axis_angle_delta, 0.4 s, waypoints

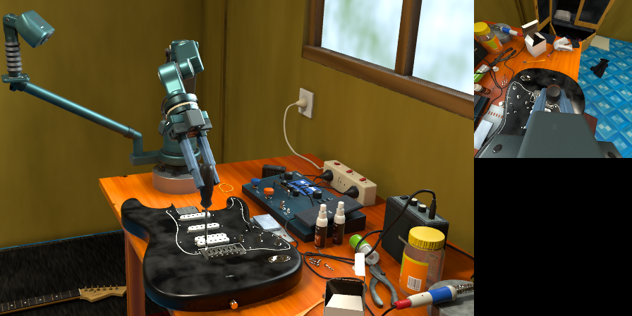R 460 -97 920, 64 11 -76, 17 -99 0, 23. Camera 1474 -485 1359, -86 38 -34, 40 92 3

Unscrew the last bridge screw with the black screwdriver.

position: 0.0 -0.1 0.2; rotation: 0.00 -0.01 -1.00 22.7; gripper: 0.0
